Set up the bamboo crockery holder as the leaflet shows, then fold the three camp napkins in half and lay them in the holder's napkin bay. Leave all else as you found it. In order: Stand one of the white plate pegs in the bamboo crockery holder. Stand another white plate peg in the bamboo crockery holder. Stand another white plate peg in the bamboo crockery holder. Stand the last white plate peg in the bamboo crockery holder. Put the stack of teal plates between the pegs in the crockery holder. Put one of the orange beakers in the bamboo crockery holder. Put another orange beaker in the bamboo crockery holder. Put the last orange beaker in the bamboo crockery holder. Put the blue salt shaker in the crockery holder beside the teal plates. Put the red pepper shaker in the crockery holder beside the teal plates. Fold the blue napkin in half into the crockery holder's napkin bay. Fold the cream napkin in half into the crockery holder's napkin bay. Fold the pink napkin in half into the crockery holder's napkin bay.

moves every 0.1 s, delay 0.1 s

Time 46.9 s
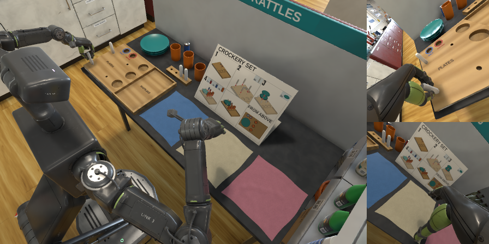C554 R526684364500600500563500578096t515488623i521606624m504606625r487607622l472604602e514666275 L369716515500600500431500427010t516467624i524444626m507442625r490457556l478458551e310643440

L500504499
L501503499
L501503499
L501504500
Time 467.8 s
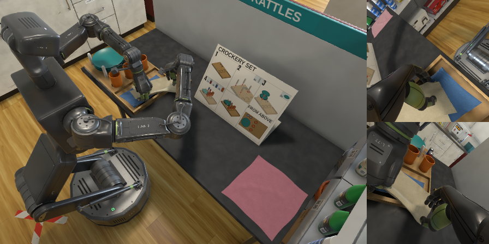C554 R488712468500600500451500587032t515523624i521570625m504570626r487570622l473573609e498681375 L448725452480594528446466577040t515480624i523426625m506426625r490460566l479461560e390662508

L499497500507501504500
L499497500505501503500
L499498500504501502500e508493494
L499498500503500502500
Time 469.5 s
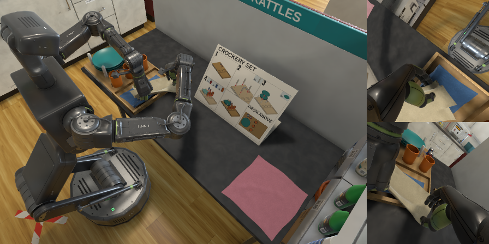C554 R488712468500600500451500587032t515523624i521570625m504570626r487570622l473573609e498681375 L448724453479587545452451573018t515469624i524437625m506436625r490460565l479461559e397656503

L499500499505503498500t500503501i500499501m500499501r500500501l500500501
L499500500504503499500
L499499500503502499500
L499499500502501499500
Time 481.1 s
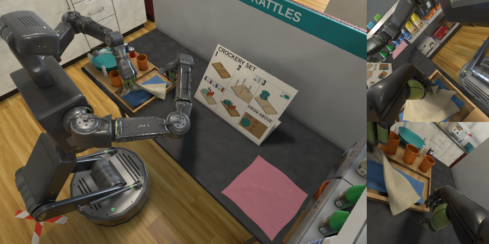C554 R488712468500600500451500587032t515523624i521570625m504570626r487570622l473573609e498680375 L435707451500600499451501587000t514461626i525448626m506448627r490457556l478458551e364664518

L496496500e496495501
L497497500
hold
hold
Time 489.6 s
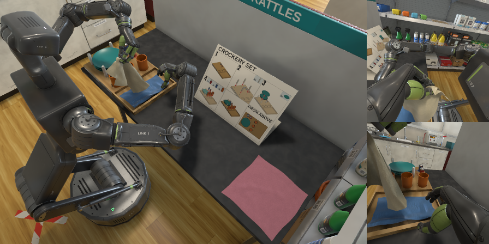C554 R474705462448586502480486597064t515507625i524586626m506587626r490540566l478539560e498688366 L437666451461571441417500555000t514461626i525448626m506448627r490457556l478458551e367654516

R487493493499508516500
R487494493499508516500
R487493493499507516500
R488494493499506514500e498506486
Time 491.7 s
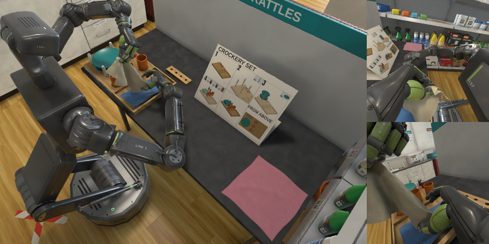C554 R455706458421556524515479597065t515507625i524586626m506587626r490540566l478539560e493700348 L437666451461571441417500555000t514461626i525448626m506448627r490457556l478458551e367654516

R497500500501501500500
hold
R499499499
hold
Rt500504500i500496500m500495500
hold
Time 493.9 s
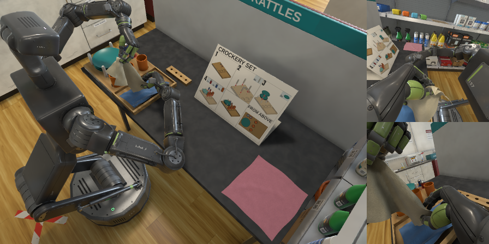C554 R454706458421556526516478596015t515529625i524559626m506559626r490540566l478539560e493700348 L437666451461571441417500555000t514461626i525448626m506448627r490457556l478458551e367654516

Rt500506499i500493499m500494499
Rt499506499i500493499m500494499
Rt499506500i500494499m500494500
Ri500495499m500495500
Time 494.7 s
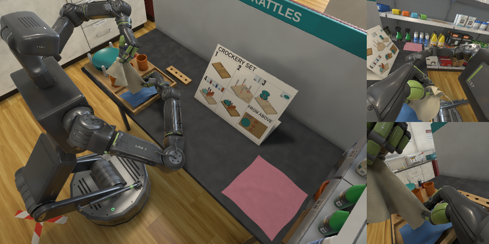C554 R454706458421556526516478596000t515535626i525550626m507550627r490540566l478539560e493700348 L437666451461571441417500555000t514461626i525448626m506448627r490457556l478458551e367654516

Rt501515495
Rr500500497
Rm498492496r500500497l501500497
hold
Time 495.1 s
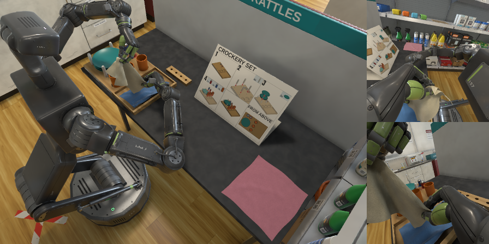C554 R454706458421556526516478596000t515535625i525550626m508549626r490540563l479539557e493700348 L437666451461571441417500555000t514461626i525448626m506448627r490457556l478458551e367654516

Rr500500497
Rr500500497l500500498
Rl500500498
Rr500501497l500501498
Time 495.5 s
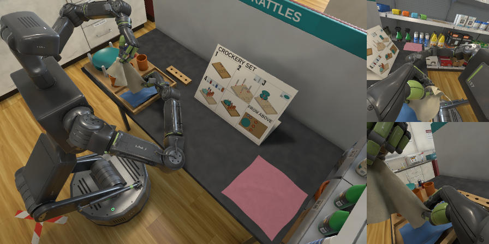C554 R454706458421556526516478596000t515535625i525551626m506549626r490540559l479539554e493700348 L437666451461571441417500555000t514461626i525448626m506448627r490457556l478458551e367654516

Rl500501498
hold
Rr499501499l500501499
hold
Rr500501499l500501499
Rr500502499
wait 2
R501499501500499499500 L499500499501500499500
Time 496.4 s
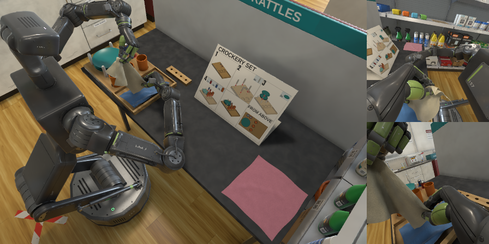C554 R454706458421556526516478596000t515535625i525551626m506549626r490543556l478541551e493700348 L437666451461571441417500555000t514461626i525448626m506448627r490457556l478458551e367654516

R502499503500498497500 L499501499502501498500
R504498505501497495500 L500502499503501498500
R505498507501496494500 L500503499503501497500
R507498508501494493500 L500505498504501496500
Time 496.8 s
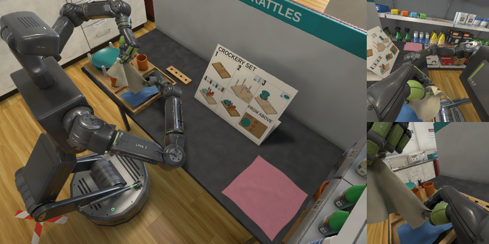C554 R456706460424561523510476597000t515535625i525551626m506549626r490543556l478541551e494700352 L437668451462574444417500557000t514461626i525448626m506448627r490457556l478458551e367654516

R509498510501494491500 L500506498505502496500
R509497510501494490500 L500506498506502495500
R508497510501493490500 L500506498506501495500
R508497510501493490500 L500506498505501495500
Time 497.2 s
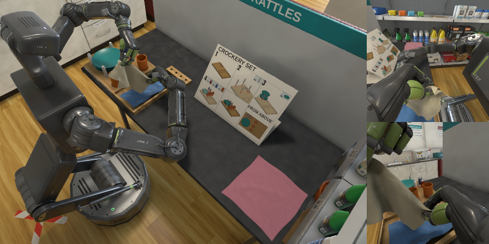C554 R460706464430569518499475597000t515535625i525550626m506549626r490543556l478541551e495698358 L438671451465580450419501558000t514461626i525448626m506448627r490457556l478458551e368653516

R508496509501493490500 L500506498505502495500e501496499
R507496509501494490500 L500506499505502495500e500495499
R507495509501494491500 L500506498506501496500
R507495509501493491500 L500507498506501496500
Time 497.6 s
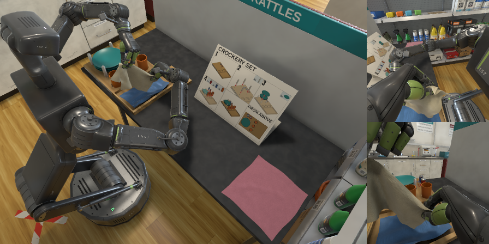C554 R464705468440579512484474595000t515535625i525550626m506549626r490543556l478541551e496694368 L438674451470586459420502561000t514461626i525448626m506448627r490457556l478458551e367651516

R506494508501493490500 L500506498505502495500
R506494508501494490500e502486516 L500506498505502495500
R505494508501494490500 L500506498506501495500
R505493507501493490500 L500506498506501495500
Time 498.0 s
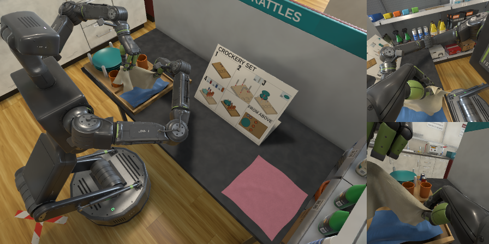C554 R467704472449586508473475593000t515535625i525550626m506549626r490543556l478541551e496690373 L439677450475590465422502563000t514461626i525448626m506448627r490457556l478458551e367651516

R504493506501493490500 L500507498505502495500
R504492506501494490500 L500507498505502496500
R504492506501494491500 L500507497505502496500
R503492506501493491500 L500506497506501495500
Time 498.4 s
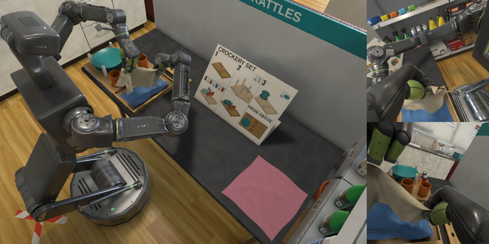C554 R470701475463593505459479589000t515535625i525550626m506549626r490543556l478541551e496684381 L440681450481595474424502565000t514461626i525448626m506448627r490457556l478458551e367651516

R502492505501493490500 L500506498506501495500
R502491505501493490500 L500506498505502495500
R502491505501493490500 L500507498505502495500
R502492504501494491500 L500507498505501496500
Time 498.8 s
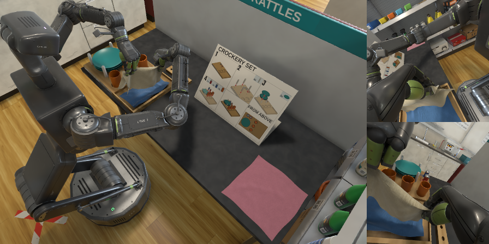C554 R471698478477597503447485584000t515535625i525550626m506549626r490543556l478541551e495679386 L440684450487598483426502567000t514461626i525448626m506448627r490457556l478458551e367650516

R501491504502494491500 L500506498506501496500
R501490503502493490500 L500507497506502495500
R499490502501493490500 L500507497505502495500
R499491502501494491500 L500507498505502495500
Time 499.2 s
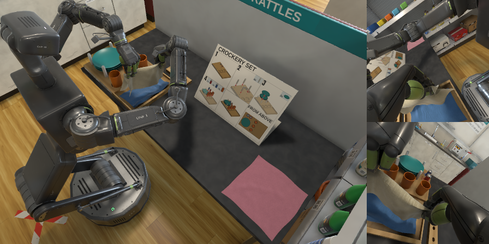C554 R472694479490599504438491578000t515535625i525550626m506549626r490543556l478541551e494674390 L441688449493599491428501569000t514461626i525448626m506448627r490457556l478458551e367650516

R499492502501494491500 L500506498505501496500e500495499
R499492501501494492500 L500505498505501496500
R499493501500495493500 L500505498504501496500
R500494501500496495500 L500504498503501497500
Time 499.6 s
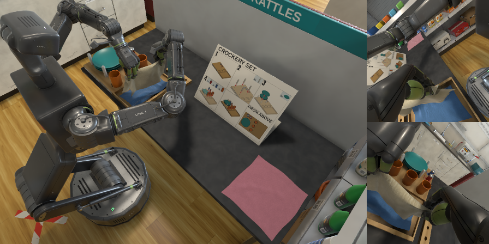C554 R473692480502600504431498572000t515535625i525550626m506549626r490543556l478541551e493670393 L441691449499600498429501570000t514461626i525448626m506448627r490457556l478458551e367648515

R499496500501497496500 L500502499m500508496
R499498499
R500498499 L500500499501500500500
hold
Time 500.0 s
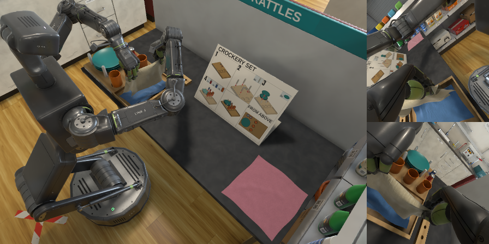C554 R473691481505600505429500570000t515535625i525550626m506549626r490543556l478541551e493669394 L442691449500600500429500571000t514461626i525448626m506448627r490457556l478458551e367648515

hold
hold
hold
hold
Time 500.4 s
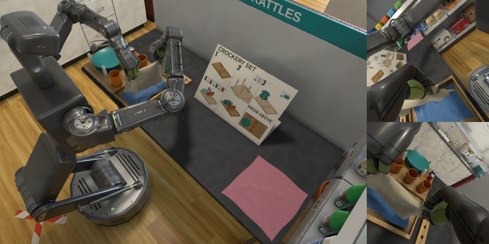C554 R473691481505600505429500570000t515535625i525550626m506549626r490543556l478541551e493669394 L442692449500600500429500571000t514461626i525448626m506448627r490457556l478458551e367648515

hold
L499499498
L498499498
R500499499 L497499497
R500499500 L497499497
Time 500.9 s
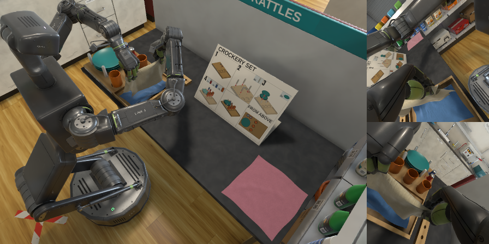C554 R473691481505600505429500570000t515535625i525550626m506549626r490543556l478541551e493669394 L441692449500600500429500571000t514461626i525448626m506448627r490457556l478458551e367648515

R500499500 L497499497
R500499500 L497499497
L498499497
hold
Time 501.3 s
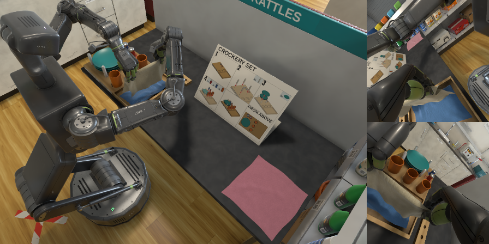C554 R473691481505600505429500570000t515535625i525550626m506549626r490543556l478541551e493669394 L440692448500600500429500571000t514461626i525448626m506448627r490457556l478458551e367648515

L499499498
R500499499
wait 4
R501496500500500499500 L500500500501500499500
R502494501501500498500 L502500501502500498500
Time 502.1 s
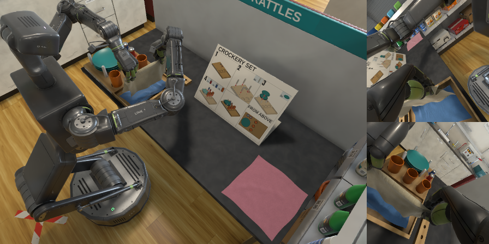C554 R474691481505600505429500570000t515535625i525550626m506549626r490543556l478541551e493669394 L440692448501600501429500571000t514461626i525448626m506448627r490457556l478458551e367648515

R502492502503500497500 L503501503503500496500
R503490503504500497500 L504502504505500495500
R505487503505500496500 L505503505506500494500
R505485504505500494500 L507503506507500493500
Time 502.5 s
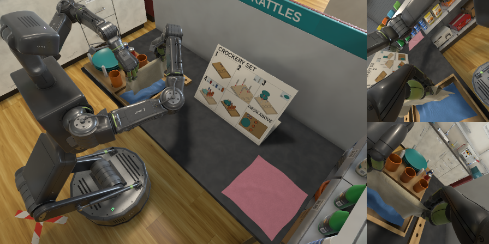C554 R475687483509599509429500570000t515535625i525550626m506549626r490543556l478541551e493667394 L442693450506600506429500571000t514461626i525448626m506448627r490457556l478458551e366648515

R505484504506500494500 L508503507507500493500
R504483504506500494500e501489498 L508503507508500492500
R504484503506500493500 L508504507508500492500
R503484503506500493500 L508504507508500492500
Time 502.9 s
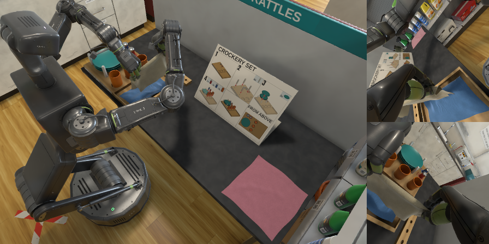C554 R478680486519596519429500571000t515535625i525550626m506549626r490543556l478541551e493662393 L447694454518597518429500571000t514461626i525448626m506448627r490457556l478458551e366647515

R503484502506500494500 L508505507508500492500
R502484501507500494500 L508505507508500492500e500499500
R501485501507500494500 L508505507508500492500
R501486500506500493500 L508504507508500491500
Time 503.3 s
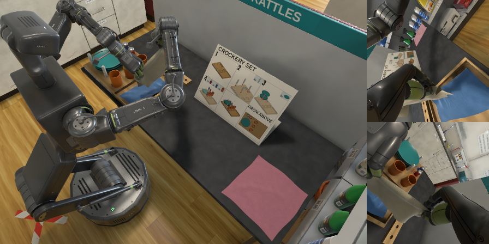C554 R479674487528592528429500571000t515535625i525550626m506549626r490543556l478541551e494660392 L451697458529591529429500571000t514461626i525448626m506448627r490457556l478458551e366647515

R500486499506500493500 L508505508508500491500
R499488499506500494500 L507504508507500492500
R499492499 L504502504505500496500
R499496499501500499500
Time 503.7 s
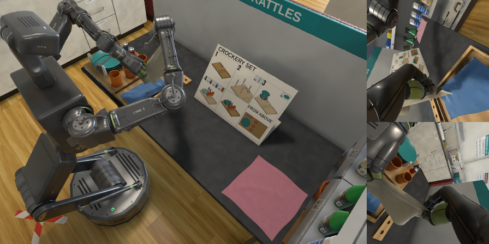C554 R480669487535587535429500571000t515535625i525550626m506549626r490543556l478541551e495659390 L454698462538584538429500571000t514461626i525448626m506448627r490457556l478458551e367649516

L500499499
hold
L500499499500500499500
R499498499501500499500 L501500500501500498500
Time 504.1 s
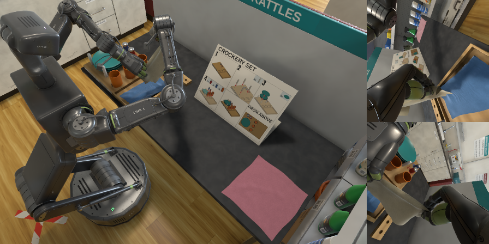C554 R480669487535587535429500571000t515535625i525550626m506549626r490543556l478541551e495659390 L454698462539584538430500571000t514461626i525448626m506448627r490457556l478458551e367649515

R499497498502500498500 L502501502502500498500
R499495498503500497500 L503502504504500497500
R499493498504500496500 L505503505505500495500
R498491497505500495500 L507504506506500493500
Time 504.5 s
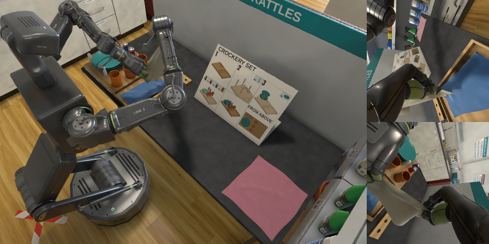C554 R479667487539584538429500571000t515535625i525550626m506549626r490543556l478541551e495659388 L456699463543580542430500571000t514461626i525448626m506448627r490457556l478458551e367651516

R497491497506500494500 L508505508507499492500
R497491496507500493500 L508505508508499492500
R497492496506500493500 L508505507508500492500
R496494496505500495500 L507504507507500493500
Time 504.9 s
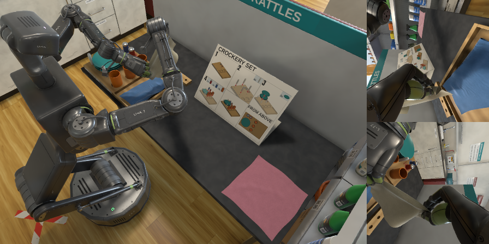C554 R479663486546576546429500571000t515535625i525550626m506549626r490543556l478541551e496658385 L460701467551569551429500571000t514461626i525448626m506448627r490457556l478458551e368656516

R496495497505500496500 L506503506506500494500
R498496497504500497500 L504503504505500496500
R498496497502500497500 L503502502503500497500
L501500501502500498500
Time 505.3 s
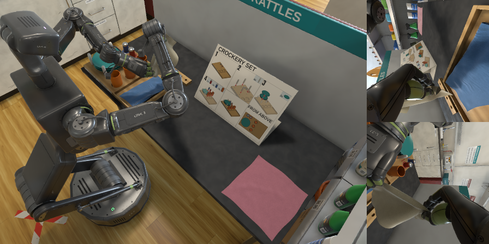C554 R478662485550571550429500571000t515535625i525550626m506549626r490543556l478541551e497659383 L462703470555562555429500571000t514461626i525448626m506448627r490457556l478458551e369660516

hold
L499499499
hold
hold
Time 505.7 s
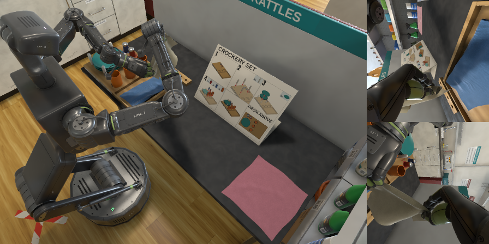C554 R478662485550571550429500571000t515535625i525550626m506549626r490543556l478541551e497659383 L462703470556561556429500570000t514461626i525448626m506448627r490457556l478458551e369660517

hold
hold
hold
hold
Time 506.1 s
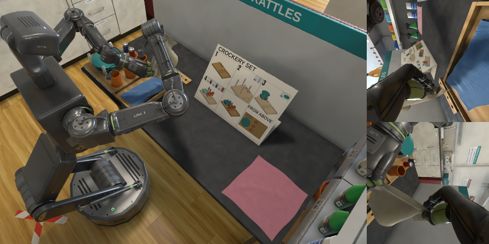C554 R478662485550571550429500571000t515535625i525550626m506549626r490543556l478541551e497659383 L462703470556561556429500571000t514461626i525448626m506448627r490457556l478458551e369660517

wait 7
Lt502484495i498508497m500507496
Lt501499499i500495501m501494499r500501502l501501502
Lt501521500i502475502m500478500r500502506l501501503
Lt501530499i499467499m499467499l500501505
Li499472498r500501508l500501504
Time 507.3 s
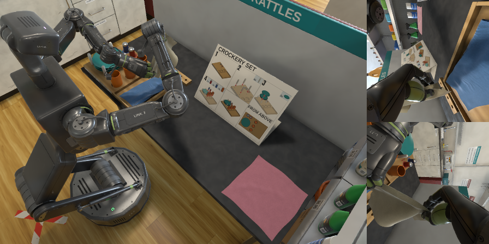C554 R478662485550571550429500571000t515535625i525550626m506549626r490543556l478541551e497659383 L462703470556561556429500571033t515476626i526428628m507428627r490459561l478459554e369660516

Lt500519498i498485498m500484499
Li499494499r500501503l500500502
Lr500500501
Ll500500502
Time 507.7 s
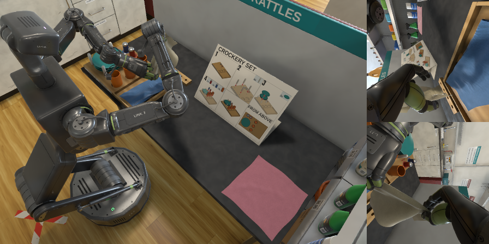C554 R478662485550571550429500571000t515535625i525550626m506549626r490543556l478541551e497659383 L462703470556561556429500571067t515494624i524413626m507413626r490460566l478460557e369660517

Li500499500
Ll501500501
Ll501500501
Ll501501501
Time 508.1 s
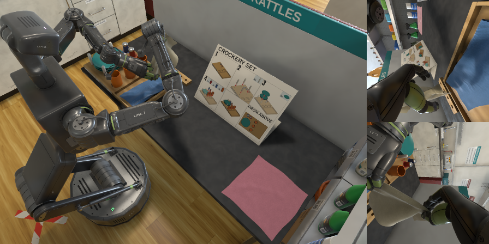C554 R478662485550571550429500571000t515535625i525550626m506549626r490543556l478541551e497659383 L462703470556561556429500571068t515495624i524412626m507412626r490460566l478460559e369660517

hold
hold
hold
hold
